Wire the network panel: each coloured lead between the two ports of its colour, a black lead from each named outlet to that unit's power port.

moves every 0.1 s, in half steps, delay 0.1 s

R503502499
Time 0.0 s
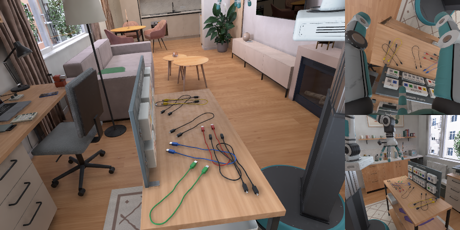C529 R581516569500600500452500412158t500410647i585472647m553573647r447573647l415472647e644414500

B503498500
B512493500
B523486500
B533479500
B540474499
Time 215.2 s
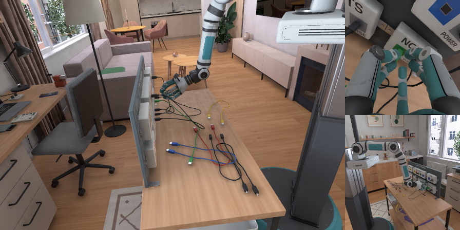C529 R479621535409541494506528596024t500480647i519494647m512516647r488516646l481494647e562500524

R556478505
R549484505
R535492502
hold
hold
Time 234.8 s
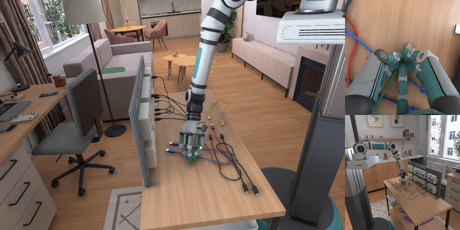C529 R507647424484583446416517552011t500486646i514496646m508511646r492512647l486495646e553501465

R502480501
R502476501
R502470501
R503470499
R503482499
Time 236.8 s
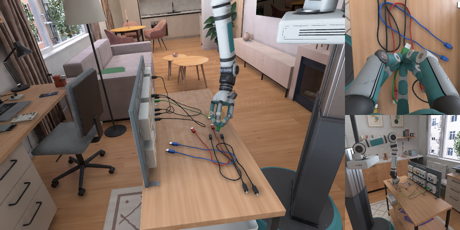C529 R544628455471580448430520569008t500488646i512496645m507509645r494511646l488495646e554478487

R529468583493534502500
R518468579494534500500
R507468575494536500500
R496466569493536502500
R483464564493536502500
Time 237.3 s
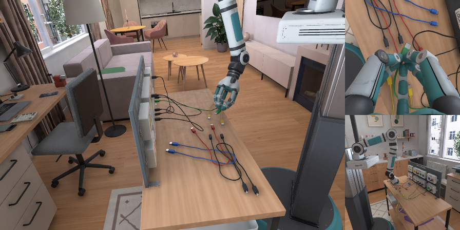C529 R549619477454577455456524587008t500488646i512496645m507509645r494511646l488495646e561472510

R470464559493536502500
R457462553493536502500
R445462546493534502500
R431462537494534500500
R421462531496536501500
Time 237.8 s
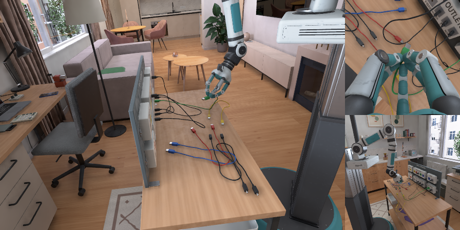C529 R537608492440574468486530594008t500488646i512496645m507509645r494511646l488495646e567463516

R413462522495534502500
R408464513495530502500
R404470506496528501500
R402474501496524501500
R404478495497514501500
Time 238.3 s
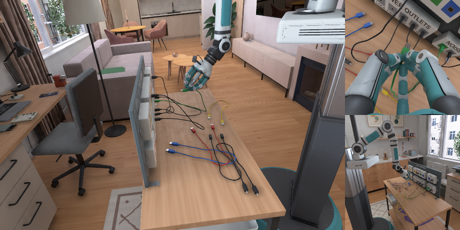C529 R511599497433572483514535593008t500488646i512496645m507509645r494512646l488495646e568454505

R405480491499506502500
R412486489
R424492492
R439496493
R456498492
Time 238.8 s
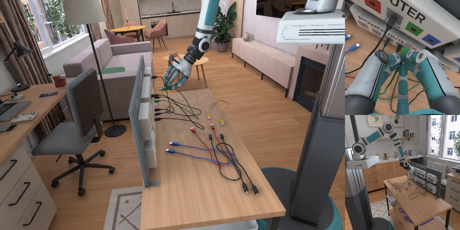C529 R486595495432572486518536592008t500488646i512496645m507509645r494511646l488495646e565455497

R478500496
R496500501
R504500501
hold
hold
R498502499498500493500
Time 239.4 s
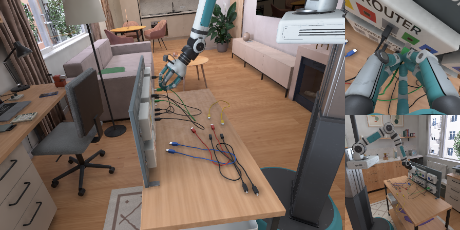C529 R482594494432572486518536592008t500488646i512496645m507509645r494511646l488495646e564457496

R492504499495502485500
R487502500494504483500
R489502500495504483500
R493502502
R496504501
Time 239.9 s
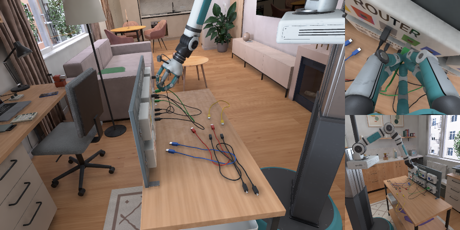C529 R479595494441579484525536590008t500488646i512496645m507509645r494511646l488495646e564457495

R496506501
R496504501
R494502500
R490502498
hold
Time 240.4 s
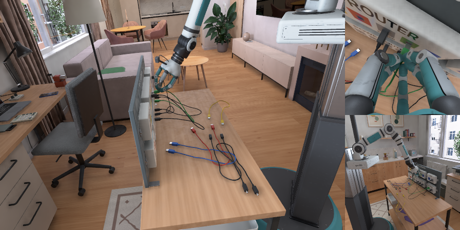C529 R477596494441579484525536590008t500488646i512496645m507509645r493511646l488495646e563458495

R498500499
hold
hold
R501502498498500512500
R503504499497500525500
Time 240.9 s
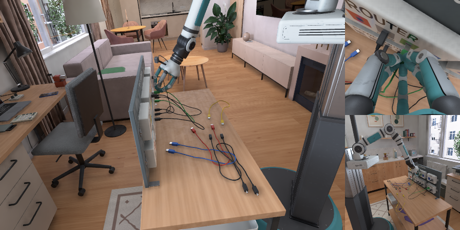C529 R476596493441579484524537590008t500488645i512496645m507509645r493512646l487496646e563459495

R504504501498502529500
R501502503498502529500
R501502503498500529500
R501504503499500532500
R500504500499500532500
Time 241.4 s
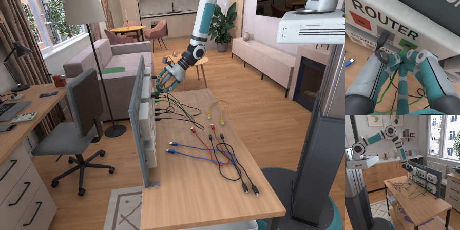C529 R477597493425564483516543589008t500489645i511496645m506509645r492512647l487496646e561463497

R500504500497500531500
R499502502497500531500
R497502501498500529500
R496500501499500519500
hold
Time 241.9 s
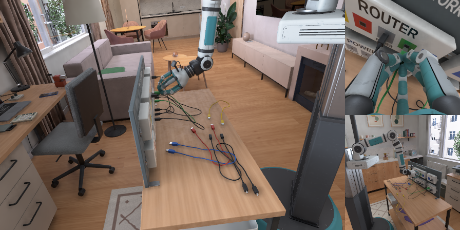C529 R478598494411541482504547588009t500489645i511496645m506509645r492512647l487496646e557474500

hold
hold
hold
R496500494500512511500
R498504489501522520500
R496506488514518520500
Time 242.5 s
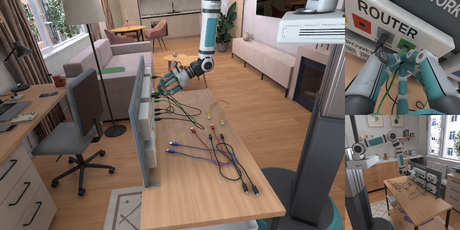C529 R478598493409538485505547588008t500489645i511496645m506509645r492512646l487496646e556476498

R494504494526508516500
R494500498534504512500
R494500498535504510500
R495498496534502506500
R501500498533500502500
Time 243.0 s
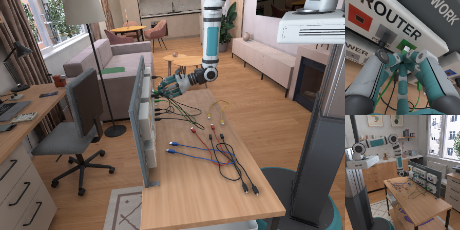C529 R478600492404528501509527596008t500489645i511496645m506509645r493512646l488495646e554483490

R500496506522488499500
R499494515506474494500
R499492521499470491500
R498492518498472493500
R503498510498482495500
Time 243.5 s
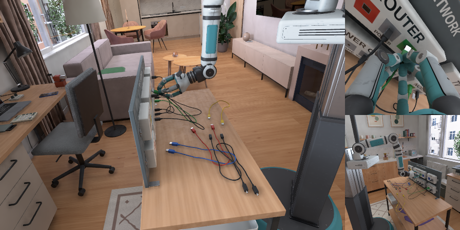C529 R477599493405531494497512599008t500489645i511496645m506509645r493512646l488495646e555480496

hold
hold
hold
hold
R504500501499502496500
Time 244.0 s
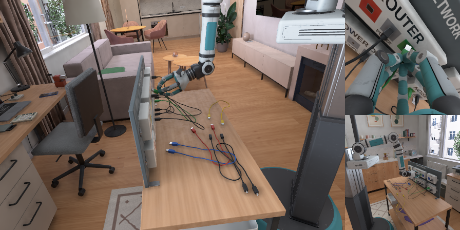C529 R477599494407533483487514598008t500489645i511496645m506509645r493511646l488495646e556479500

R506500502496502492500
R508496501492504487500
R510496502488506481500
R509492499487506476500
R507492498486506474500
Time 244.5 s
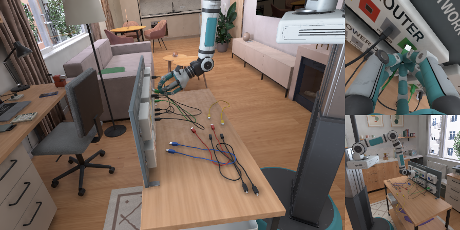C529 R478598494411542484492520598008t500489645i511496645m506509645r493511646l488495646e557474500

R505490498485506471500
R504490499483506470500
R504490501483506470500
R502488501485508471500
R500488500486508474500
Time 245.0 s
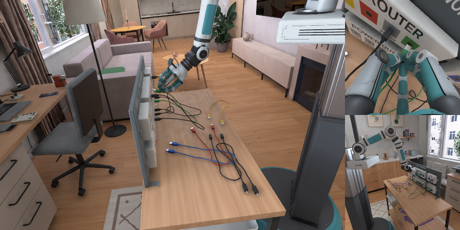C529 R480596494423561481505535594008t500489645i511496645m506509645r493511646l488495646e562463499

R500490500487506476500
R502494501490504481500
R501494503492504487500
R501498503496502492500
hold
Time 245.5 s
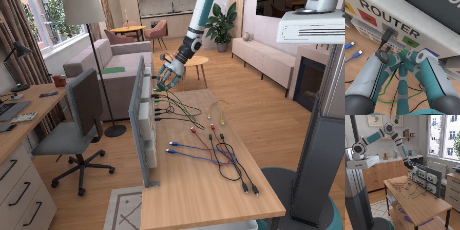C529 R479594494436573478518542589008t500489645i511496645m506509645r493511646l488495646e564458498

hold
hold
R501500498498500499500
R499502497
R496504499
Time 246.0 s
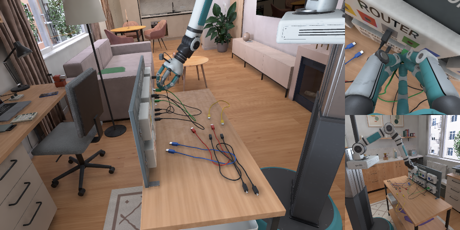C529 R479594494437574477519543588008t500489645i511496645m506509645r493511646l488495646e564458498

R496506501
R496504501
R496504501
R494502500
R494500500
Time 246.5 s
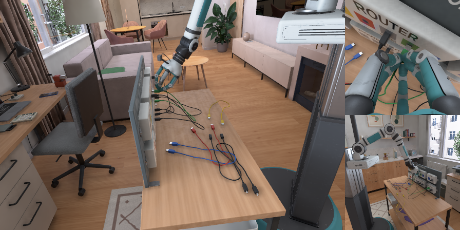C529 R477595493437574477519543588008t500489645i511496645m506509645r493511646l488495646e563459498

hold
hold
hold
R503502497506500513500
R505502498510502525500
R505502498512504530500
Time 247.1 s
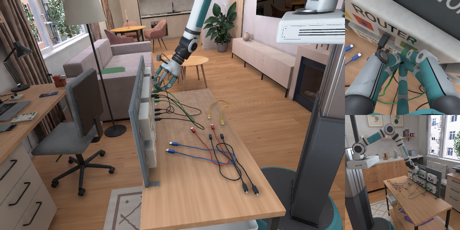C529 R476595493434572479517542589008t500489645i511496645m506509645r493511646l488495646e563460498

R505502498514504531500
R504502499514502531500
R503502499514502533500
R503502499514504533500
R503502499514504531500
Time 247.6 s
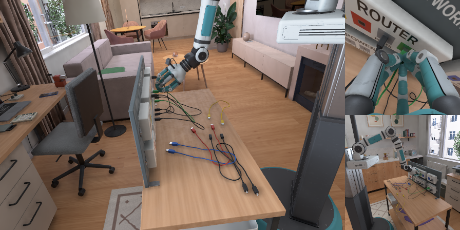C529 R476595493416553489509534594008t500489645i511496645m506509645r493512646l488495646e560466495

R501502498510502521500
R498502499
R494500500
R491498501
R489498500
